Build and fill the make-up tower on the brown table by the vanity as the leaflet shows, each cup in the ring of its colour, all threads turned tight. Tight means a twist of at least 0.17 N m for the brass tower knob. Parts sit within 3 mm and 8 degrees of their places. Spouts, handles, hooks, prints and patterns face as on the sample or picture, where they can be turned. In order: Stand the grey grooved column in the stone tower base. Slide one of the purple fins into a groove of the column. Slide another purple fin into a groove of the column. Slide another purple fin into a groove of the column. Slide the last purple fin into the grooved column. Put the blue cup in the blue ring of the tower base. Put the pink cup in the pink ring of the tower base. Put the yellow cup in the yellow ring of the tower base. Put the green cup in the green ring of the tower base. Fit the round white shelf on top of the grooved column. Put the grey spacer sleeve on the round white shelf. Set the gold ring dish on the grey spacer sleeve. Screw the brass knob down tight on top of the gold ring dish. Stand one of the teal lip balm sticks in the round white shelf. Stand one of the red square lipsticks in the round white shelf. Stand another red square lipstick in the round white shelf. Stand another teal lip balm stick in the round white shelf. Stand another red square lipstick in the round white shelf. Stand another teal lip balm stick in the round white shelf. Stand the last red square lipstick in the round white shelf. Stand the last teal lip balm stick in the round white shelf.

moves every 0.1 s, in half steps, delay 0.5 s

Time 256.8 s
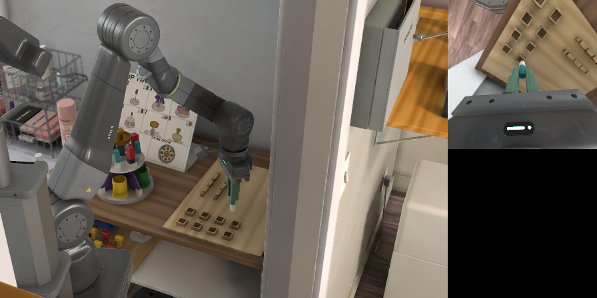C533 R505758583500600500465501594013e448632555

R424458554502474501500
R424458554502476501500
R424458554499476502500
R424458554499474502500
R424460554502474501500
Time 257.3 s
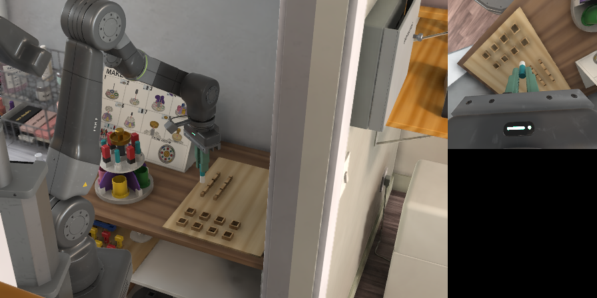C533 R482745600500600499441501581013e429626552

R424460554502476501500
R424460554500476500500
R424464554499474502500
R422474556501474503500
R422490556502474501500
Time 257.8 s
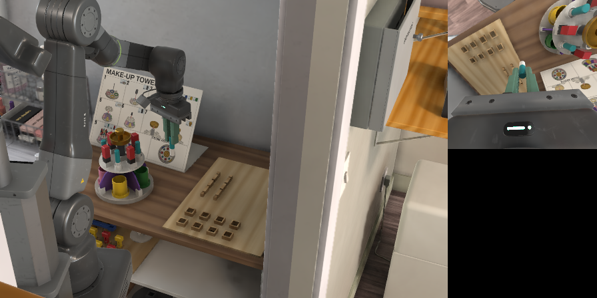C533 R464735614500600500424500566013e421624551

R430516550500476500500
R444542540500480500500
R464562526501488503500
R481570513501494503500
R492556506
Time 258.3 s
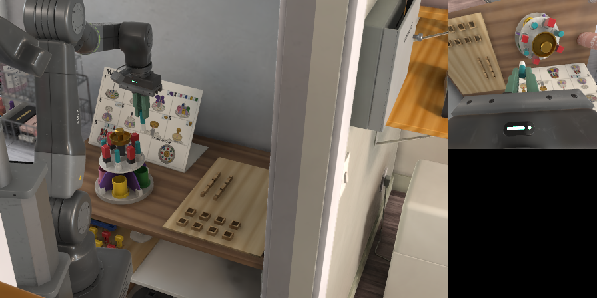C533 R440725631500600500410500543013e413624554

R497536501
R499516497
hold
hold
hold
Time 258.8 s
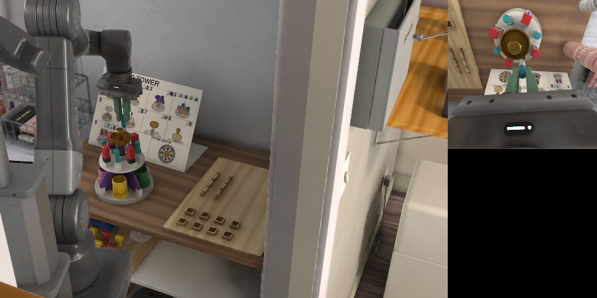C533 R429739639499600500405500530013e410629566

hold
hold
R501500496
hold
R501498496
R501498498
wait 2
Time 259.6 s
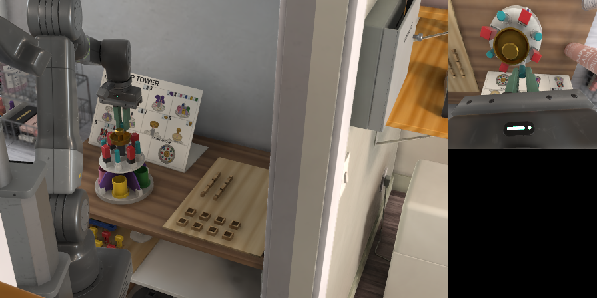C533 R428743639499600500405499530013e410629567

R501506498
R499516497
R499516497
R501512498
R501514498
R499516497
R499514497
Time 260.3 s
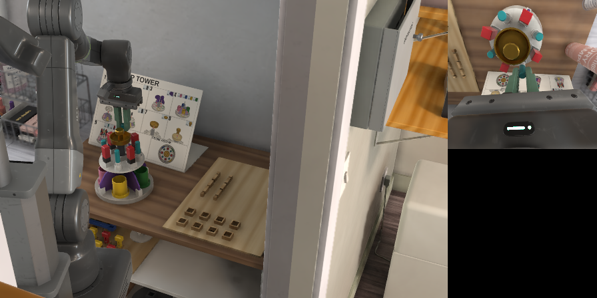C533 R429743639499600500405500530013e411629567

R501512498500500500500
hold
hold
hold
R499500497500500500510
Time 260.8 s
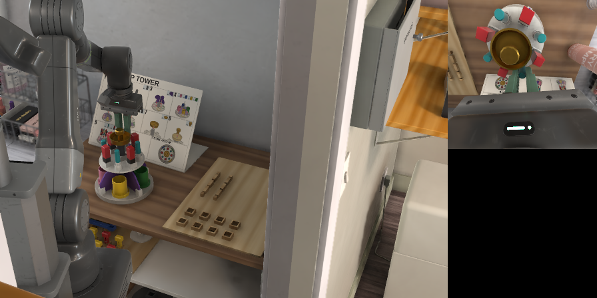C533 R429749639499600500405500530013e411631570

R499500497500500500506
hold
hold
hold
hold
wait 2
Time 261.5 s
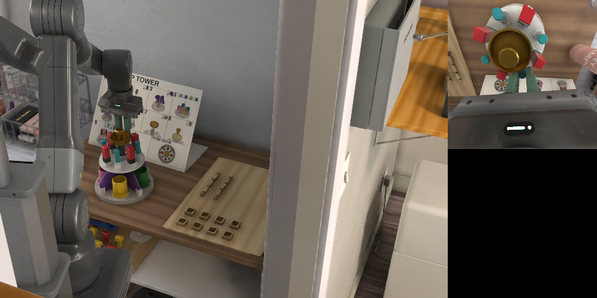C533 R429750639500600500405500530016e411631571

R501486498
R501474498
R499464497
R499456497500500500540
R499438496500500500540
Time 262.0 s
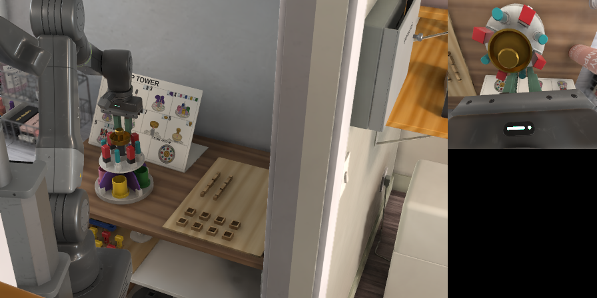C533 R429750639499600500405500530019e411631571

R499424489500500500540
R498416476500500500540
R493418464500500500540
R491428457500500500540
R494440456500500500540
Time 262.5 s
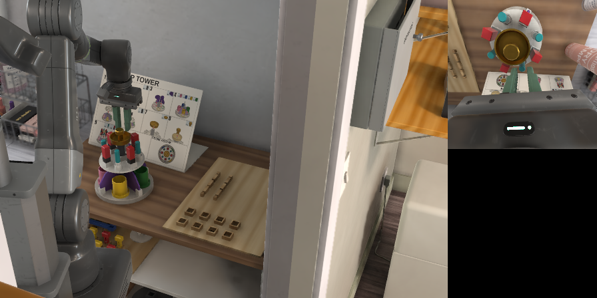C533 R429739639499600500405500530033e410628564

R495458465500500500540
R498476476500500500540
R499490489498500499540
R499496496498500499524
hold
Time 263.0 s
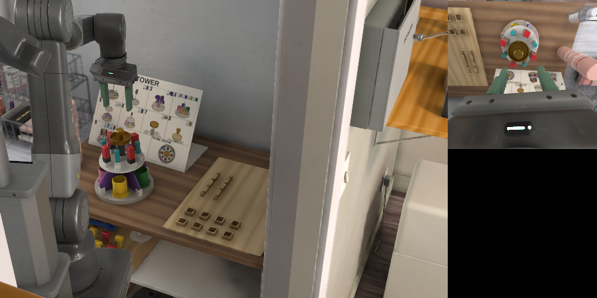C533 R427718629500600500405499531059e410622546

hold
hold
hold
hold
hold
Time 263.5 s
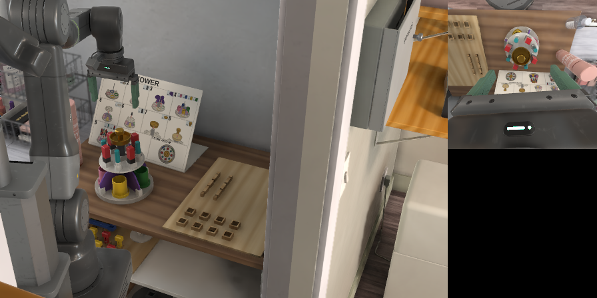C533 R427715626500600500405500530110e410622543

hold
hold
hold
hold
hold
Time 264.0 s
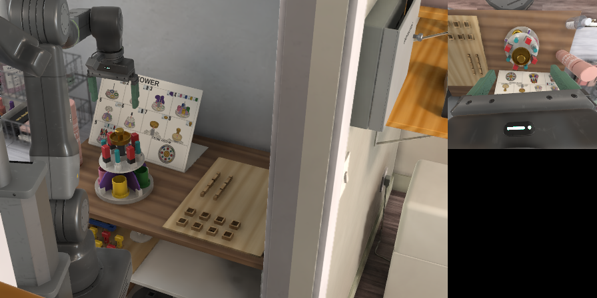C533 R427715626500600500405500530110e410622543

hold
hold
hold
hold
hold
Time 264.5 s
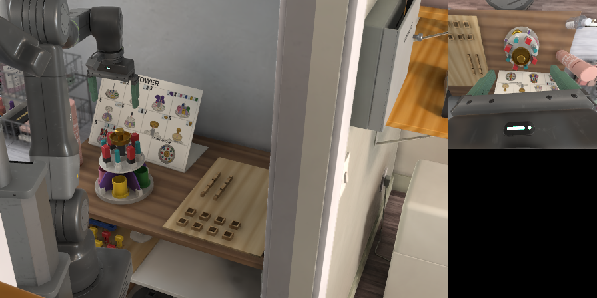C533 R427715626500600500405500530110e410622543

done
